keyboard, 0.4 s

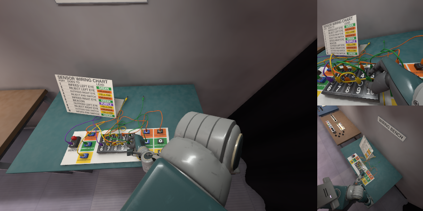R -188 677 195, -75 65 9, 12 0 99, 2, tips 14 33 124, 18 57 126, 7 45 63, -10 44 55, -22 42 51. Base. Head -53 55. Camera 751, 0 82 57, 100 0 0

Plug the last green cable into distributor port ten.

> f2 x2 thumb 2 6 -4 index 1 -6 -4
